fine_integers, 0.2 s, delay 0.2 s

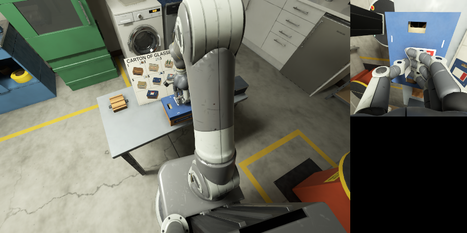R 497 -32 137, -24 -3 -97, 96 14 -24, 0, tips 0 -9 176, 30 5 176, 0 10 178, -30 5 177. Base. Camera 8 140 772, 52 -13 -84, -24 -97 0
49673,-3190,13725,-19404,-22474,2743,0,0,-856,17574,3034,452,17637,0,1036,17772,-3034,487,17658,0,0,0

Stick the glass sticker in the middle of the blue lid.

49630,-3225,13519,-19396,-22464,2756,0,0,-241,17308,3034,480,17639,0,-22,17347,-3034,519,17662,14,0,0
